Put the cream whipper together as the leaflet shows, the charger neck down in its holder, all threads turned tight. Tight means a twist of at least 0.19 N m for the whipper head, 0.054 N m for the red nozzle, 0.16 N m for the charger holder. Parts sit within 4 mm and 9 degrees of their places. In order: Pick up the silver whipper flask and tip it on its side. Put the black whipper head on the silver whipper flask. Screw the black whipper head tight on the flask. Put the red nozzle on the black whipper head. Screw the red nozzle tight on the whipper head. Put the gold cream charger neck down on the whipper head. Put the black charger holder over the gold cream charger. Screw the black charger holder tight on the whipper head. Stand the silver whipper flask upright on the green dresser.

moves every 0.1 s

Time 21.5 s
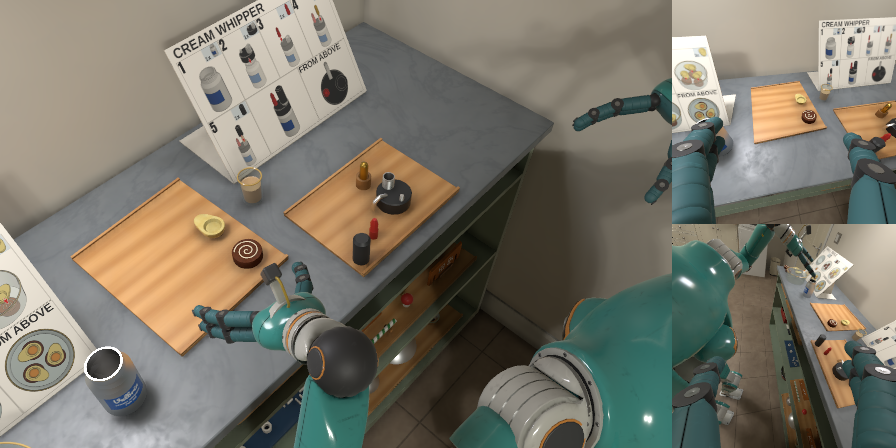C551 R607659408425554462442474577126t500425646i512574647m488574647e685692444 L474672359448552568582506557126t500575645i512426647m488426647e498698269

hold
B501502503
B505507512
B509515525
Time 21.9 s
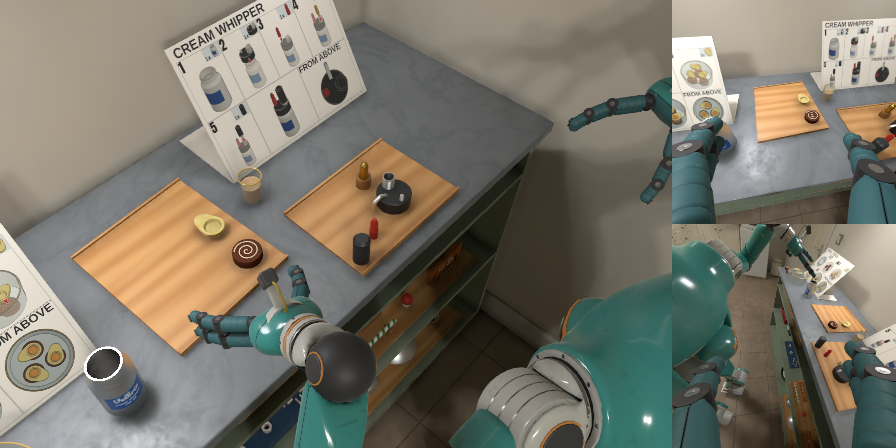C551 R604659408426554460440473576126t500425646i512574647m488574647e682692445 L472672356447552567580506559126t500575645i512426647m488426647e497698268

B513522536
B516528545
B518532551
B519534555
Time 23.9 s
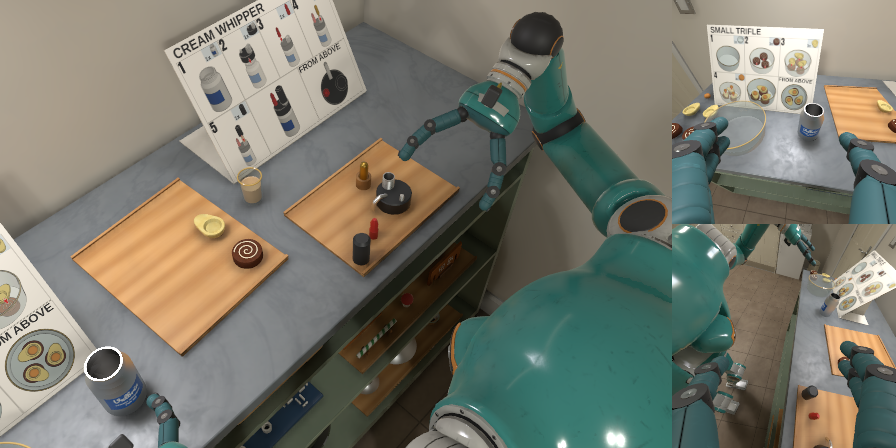C551 R543664405447562442418480553117t500433646i512566647m488566647e606692460 L435678310430548552562504579116t500567646i512434647m488434647e493704231

R489531536509508481500t500510499i500489499m500489499e512482505 L487537518508513505500t500494501i500501500m500501500
R488535540511509478500t500507499i500497499m500497499e519472507 L486543521509515505500t500491502i500506502m500506502
R487536541512510478500t500505500i500496500m500496500e516466506 L486544521509515505500t500500499i500503500m500503500
R487537541513510479500t500501502i500495501m500495501e509465503 L485545522510515506500i500503499m500503499
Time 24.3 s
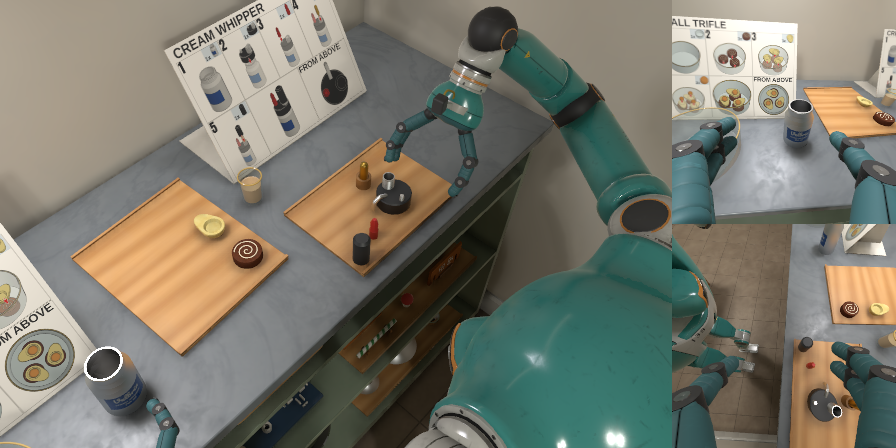C551 R538680422464585460422496562101t500441646i512559647m488559647e612681462 L429696319441536572577500564104t500561646i512440648m488440648e503724238

R487537541514511480500t500497500i500498500m500498500e503468502 L484545521510515506500t500502499i500498499m500498499
R487537541515512481500t500501500i500497500m500497500e494473500 L485542521509514505500t500489501i500507501m500507501
R487538541515512482500t500513501i500490501m500490501e486478499 L487538518507513505500t500499500i500501500m500501500
R488535539515511483500t500503500i500498500m500498500e483479498 L491528514505510504500t500494501i500506501m500506501
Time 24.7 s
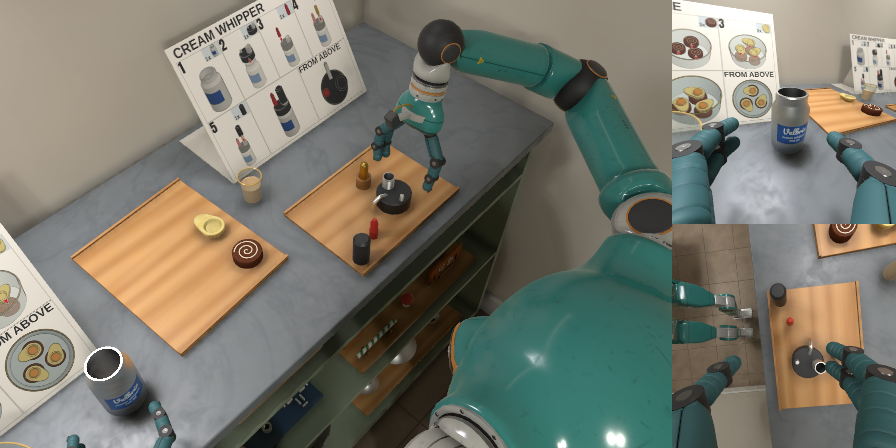C551 R533696441486598484433503575089t500446647i512552647m488552647e610669462 L423713327455522586589500547098t500558646i512442648m488442648e509736248

R489534536514511485500t500499499i500503499m500503499e481483497 L494520509504506502500t500505499i500497499m500497499
R491525527511509490500i500506499m500506499e484487497 L497509505502503501500
R493517518508505493500t500497499e486492497
R496509508505502497500e492499499
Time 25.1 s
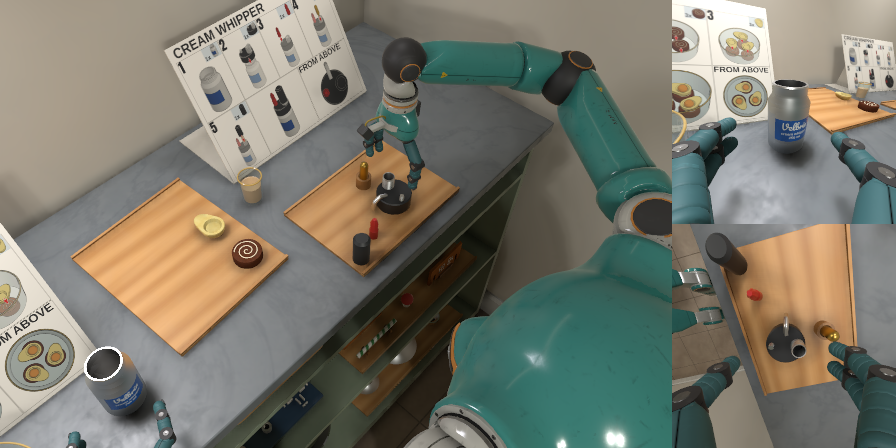C551 R530706452500600499442501581097t500442645i512556647m488556647e603664461 L422717329458519589590500543104t500561646i512440647m488440647e509739252

R499501502502501500500
hold
R500499500
R500501500500502500500t500507500i500495500m500495500 L500501501t500496500i500503500m500503500
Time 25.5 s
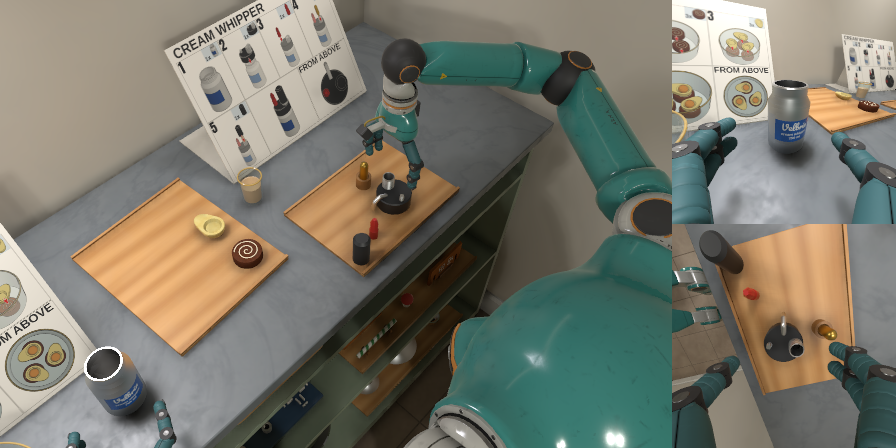C551 R530706452500600500443500582098t500442645i512557646m488557646e602664461 L422717329458519589590500543104t500561646i512440647m488440647e509739251

R502502502500510500500 L499504508t500494500i500502500m500502500
R505506503500519500500i500495500m500495500 L497507517t500495500i500503500m500503500
R506521504500521500500t500500501i500499500m500499500 L493508526t500497500i500505500m500505500
R505535504500518500500t500503501i500496501m500496501 L490508531
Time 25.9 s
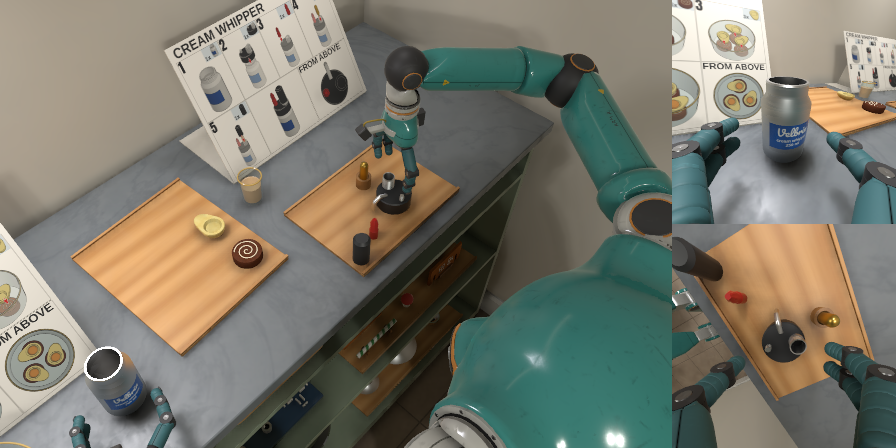C551 R532713454500600500465500594087t500448646i512552646m488552646e604666462 L420720338458519589590500543095t500556645i512444647m488444647e506740255

R503542502499510500500t500499500i500499500m500499500 L490507528t500498500i500505500m500505500
R501541501t500502500i500496500m500496500 L491505522t500494500i500508500m500508500
R500531500 L493503517t500491500i500512500m500512500
R500520499t500510500i500490500m500490500 L494503513t500491500i500512500m500512500
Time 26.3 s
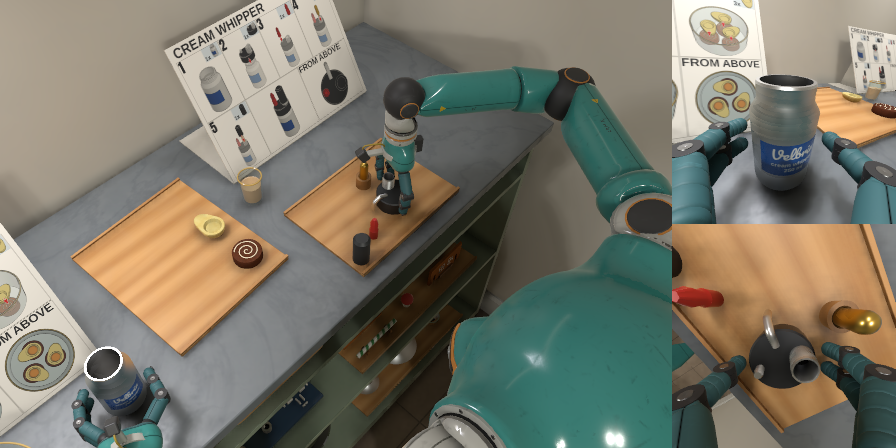C551 R532728454500600500471500596081t500450646i512548647m488548647e606673462 L416722347458519589590500543078t500549646i512454647m488454647e500742261

R500511499t500510499i500488500m500488500 L496502507t500492500i500512500m500512500
Rt500509499i500489500m500489500 L499500502t500494500i500506500m500511500
Rt500494500i500495500m500495500 Lt500499500i500498500m500499500
Rt500498500i500498500m500499500 Lt500501500i500502500m500501500
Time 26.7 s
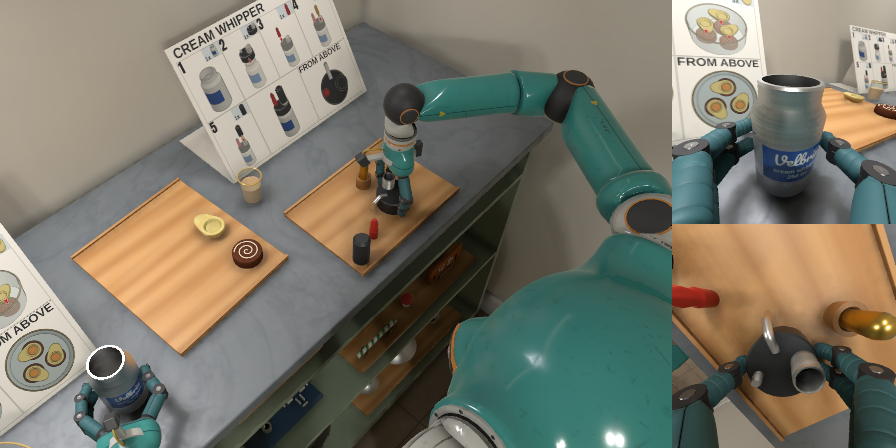C551 R533730454500600500471500596068t500455646i512540647m488539647e606675462 L415722348458519589590500543069t500546646i512460647m488461647e499742262

Rt500505500i500496500m500496500 L500500500t500495500i500506499m500505499
Rt500511499i500492499m500492499 Lt500491500i500510499m500509499
hold
Rt500513499i500488498m500489498 Lt500487499i500511499m500511499
Ri500488498m500489498 Li500511499
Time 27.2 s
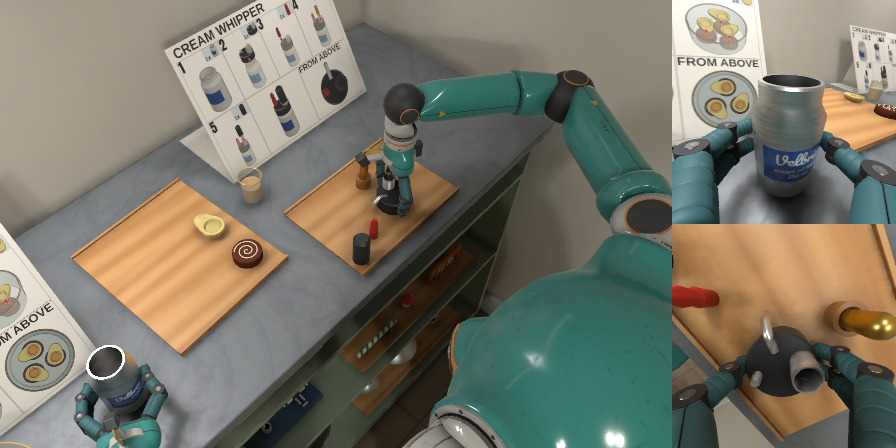C551 R533730454500600500471500596066t500455645i512538647m488537647e606675462 L415722348458519589590500543067t500545646i512461646m488462646e499742262

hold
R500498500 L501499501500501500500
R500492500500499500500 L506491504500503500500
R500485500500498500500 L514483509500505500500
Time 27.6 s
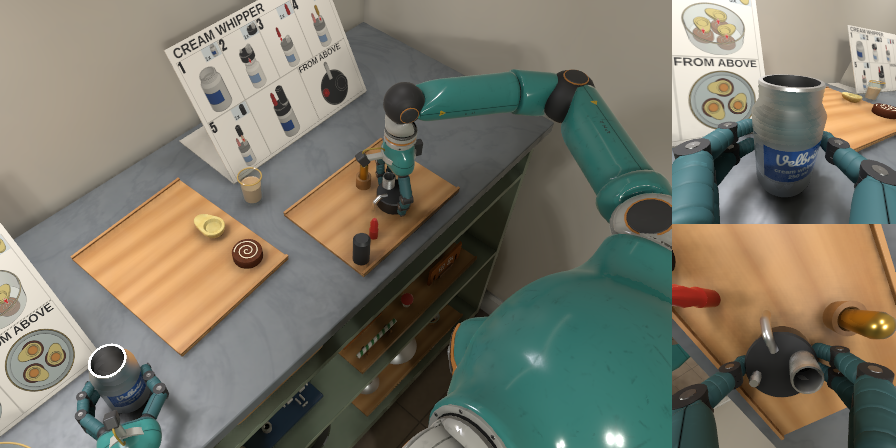C551 R533729454500600500471500596065t500455645i512538646m488537646e606674462 L416722348459519589591500542066t500545646i512462646m488462647e498741262

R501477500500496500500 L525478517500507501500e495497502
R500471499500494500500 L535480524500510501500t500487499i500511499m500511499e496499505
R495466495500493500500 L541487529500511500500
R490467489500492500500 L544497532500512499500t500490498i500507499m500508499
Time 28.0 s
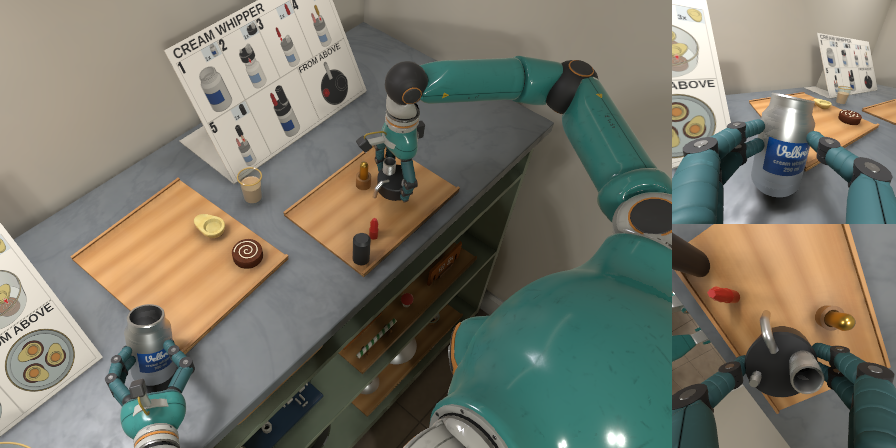C551 R532717453500600500463500593065t500455645i512538646m488537646e605668462 L430713359471519594596500529043t500532645i512473646m488472646e497740263

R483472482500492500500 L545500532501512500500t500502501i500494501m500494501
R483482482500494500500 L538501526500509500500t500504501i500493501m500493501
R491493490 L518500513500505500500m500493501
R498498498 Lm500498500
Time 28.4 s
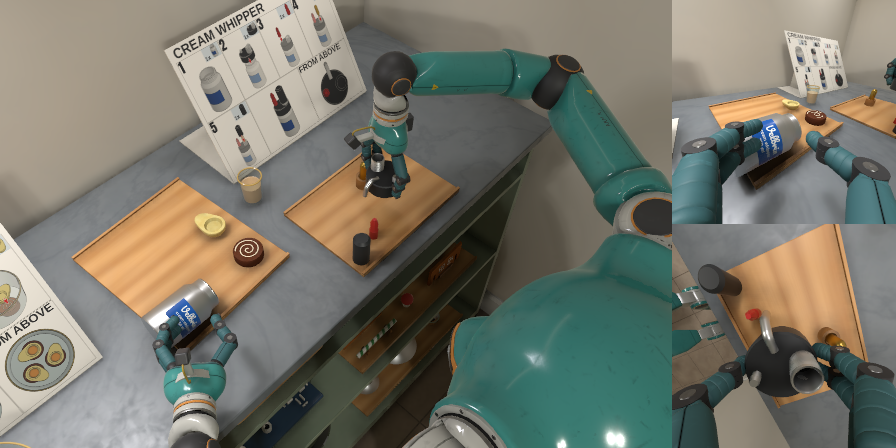C551 R526709447500600500455500589065t500455645i512538646m488537646e598665460 L445713369483519597599500517049t500533645i512468646m488467647e497742265

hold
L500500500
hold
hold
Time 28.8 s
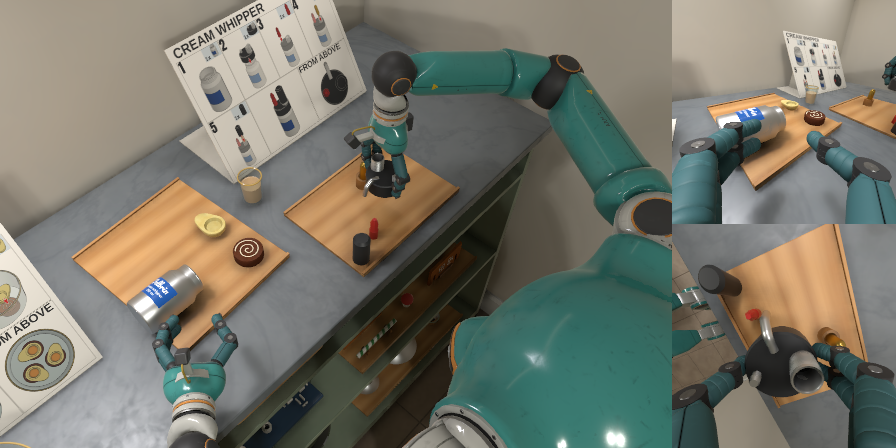C551 R526708447500600500455500589065t500455645i512538646m488537646e598665460 L445713369484519597599500516050t500534645i512468646m488467647e497742266

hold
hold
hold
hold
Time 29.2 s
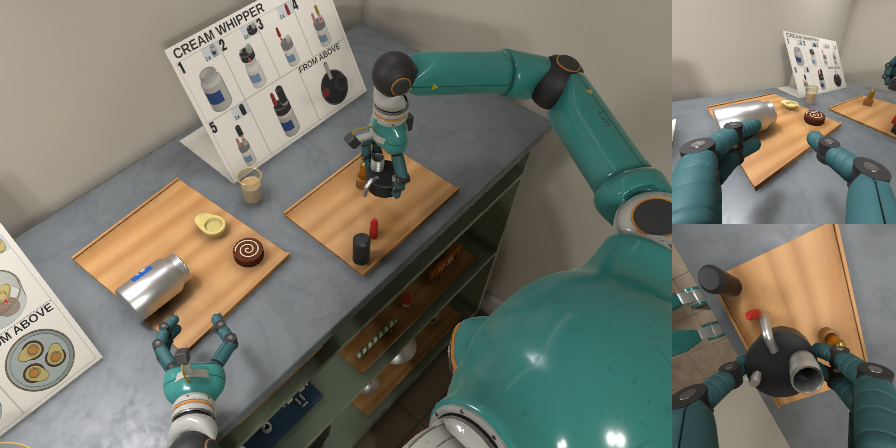C551 R526708447500600500455500589065t500455645i512538646m488537646e598665460 L445713369484519597599500516050t500534645i512467646m488467647e497742266

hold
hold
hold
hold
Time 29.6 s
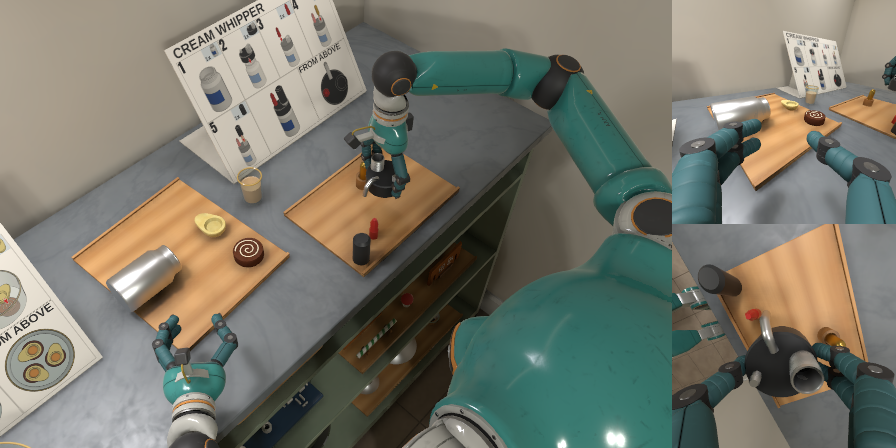C551 R526708447500600500455500589065t500455645i512538646m488537646e598665460 L445713369484519597599500516050t500534645i512467646m488467647e497742266

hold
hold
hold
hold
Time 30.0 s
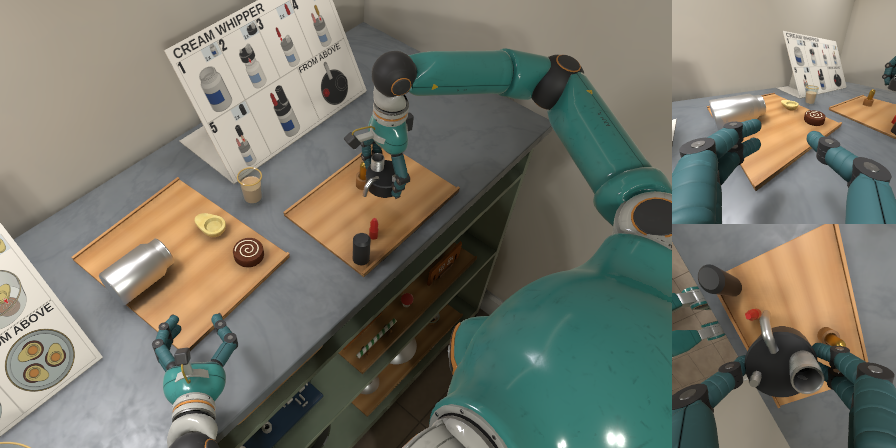C551 R526708447500600500455500589065t500455645i512538646m488537646e598665460 L445713369484519597599500516050t500534645i512467646m488467647e497742266

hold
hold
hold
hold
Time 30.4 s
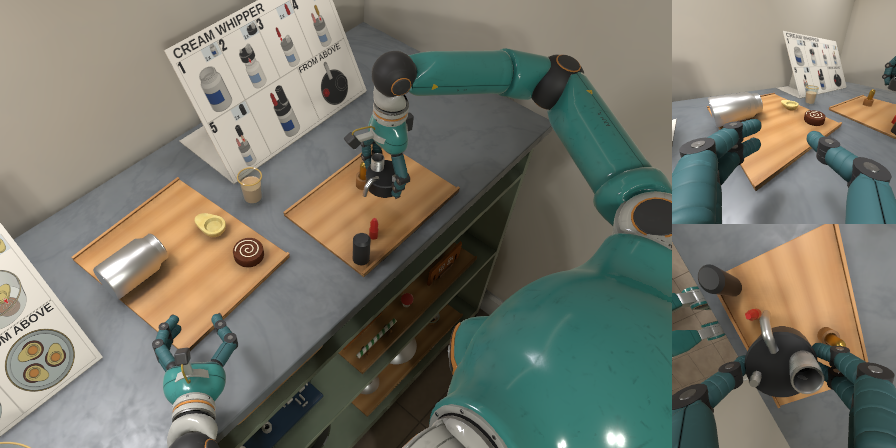C551 R526708447500600500455500589065t500455645i512538646m488537646e598665460 L445713369484519597599500516050t500534645i512467646m488467647e497742266

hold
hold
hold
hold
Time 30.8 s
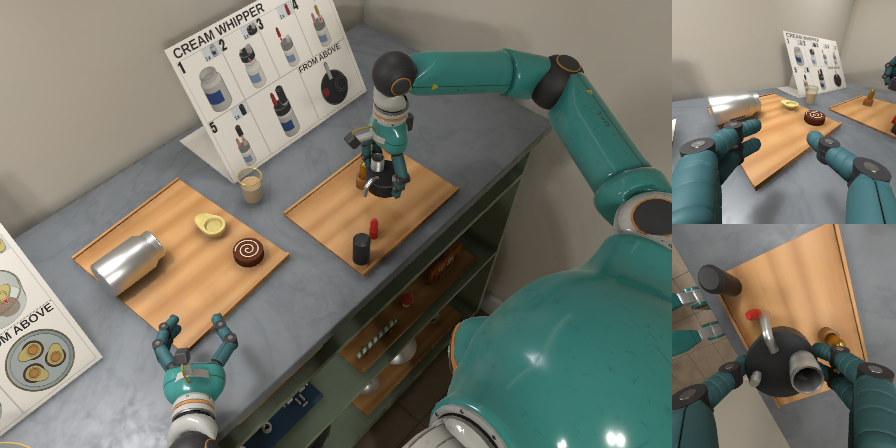C551 R526708447500600500455500589065t500455645i512538646m488537646e598665460 L445713369484519597599500516050t500534645i512467646m488467647e497742266

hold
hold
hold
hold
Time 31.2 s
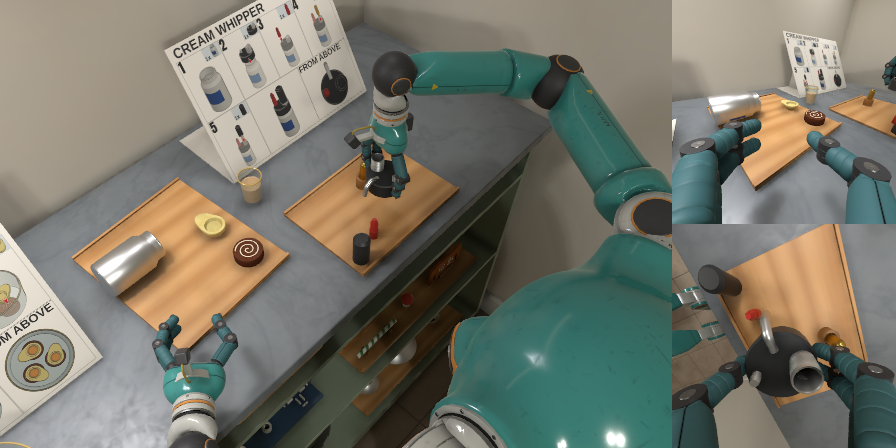C551 R526708447500600500455500589065t500455645i512538646m488537646e598665460 L445713369484519597599500516050t500534645i512468646m488467647e497742266

hold
L496498506494499504500t500505500i500495500m500496500
L491496513487499509500t500513500i500487500m500488500
L486494520480500514500t500520500i500479500m500480500
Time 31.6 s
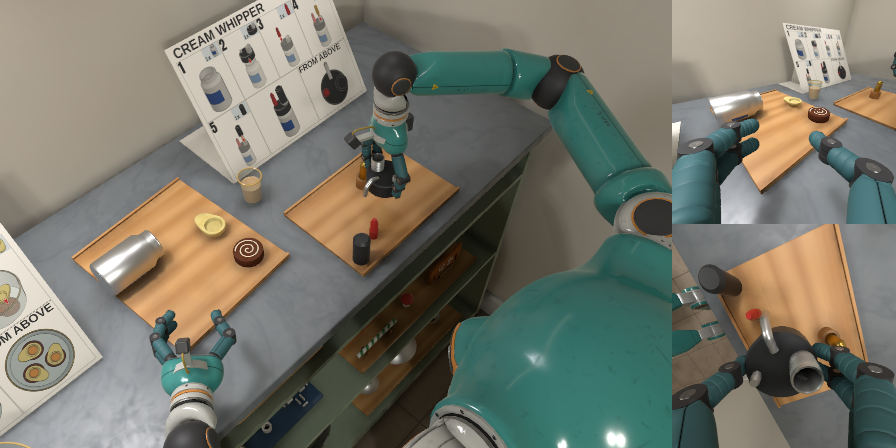C551 R526708447500600500455500589065t500455645i512538646m488537646e598665460 L443713372482527595598508517059t500539646i512463647m488463647e490739267

R500500500 L482494525475501516500t500518500i500482500m500482500
L480492527472502517500e441454529
L480492527471503516500i500495500e445449537
L480492527470504515500e451446543
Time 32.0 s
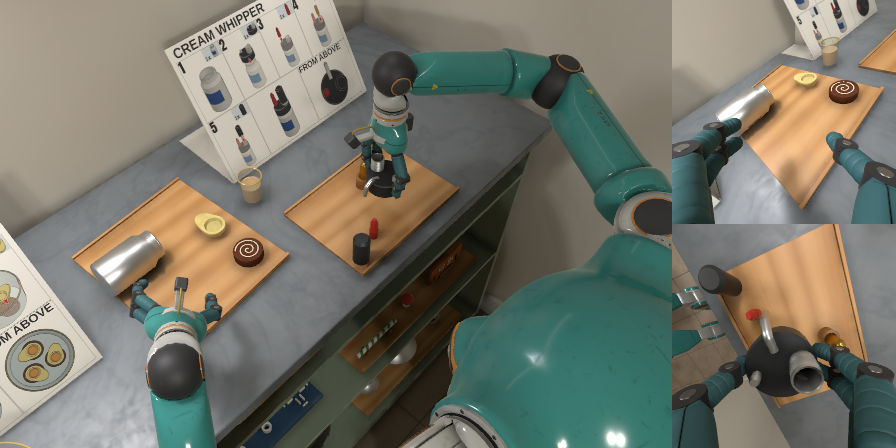C551 R526708447500600500455500589065t500455645i512538646m488537646e598665460 L435711381475553581594533507093t500556646i512446647m488446647e466720278

L480493527469506514500m500499500e460446550
L479491527469508513500e470449556
L480491527470509511500e480453561
L480492528470510509500e489457566
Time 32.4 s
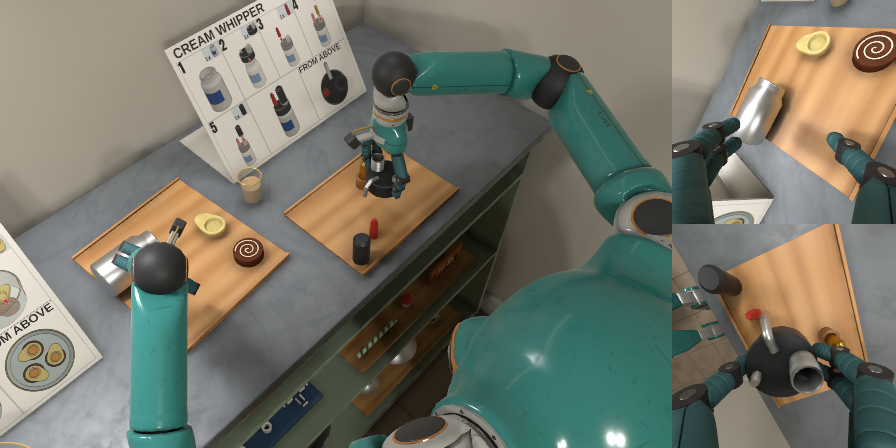C551 R526709447500600500455500589065t500455645i512538646m488537646e598665460 L425708393469582548585547475095t500556646i512445647m488445647e452698302

L481491529469511507500e498458569
L482491528471512505500e506458567
L483492527473512504500e512455561
L486494521479509502500e516462549
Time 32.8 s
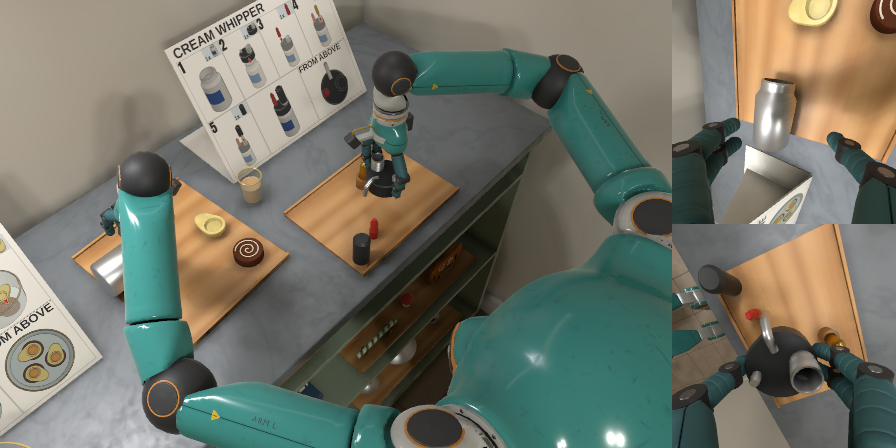C551 R526708447500600500455500589065t500455645i512538646m488537646e598665460 L417705403469593518576536446095t500556646i512445647m488445647e453679330

L490495515486506501500
L495497509493504501500
hold
hold
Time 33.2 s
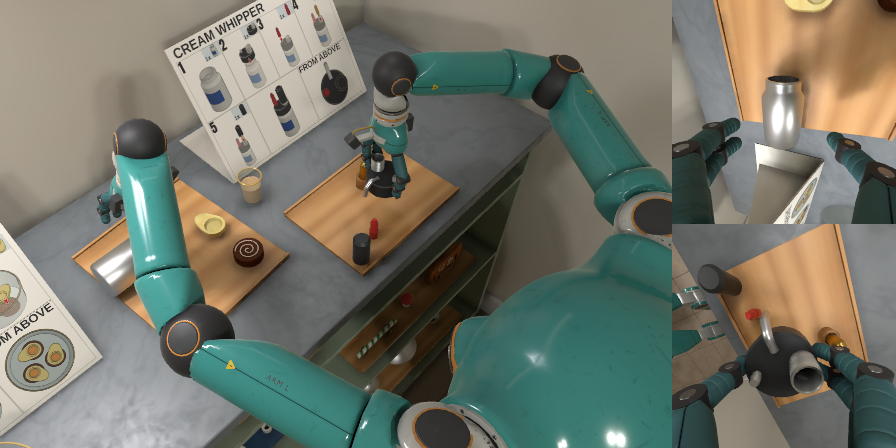C551 R526709447500600500455500589065t500455645i512538646m488537646e598665460 L413704408469595503571525434095t500556646i512445647m488445647e458672341

hold
L497509500t500496500i500503500m500503500
L493519501500499500500t500495500i500504500m500504500
L489530501i500504500m500504500
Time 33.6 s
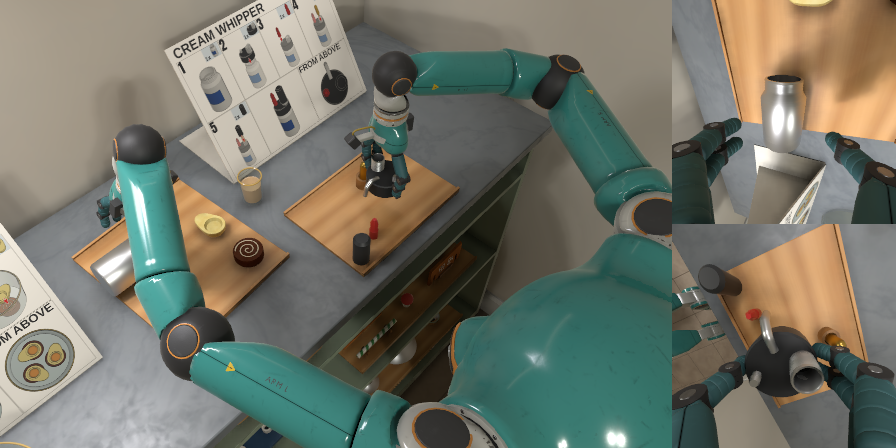C551 R526708447500600500455500589065t500455645i512538646m488537646e598665460 L412707408468595503571526434092t500555646i512446647m488446647e458674341

L487534501t500499500i500501500m500501500
L488532501t500495500i500504500m500504500
L491525501t500496500i500506500m500506500
L494519501t500490500i500512500m500512500
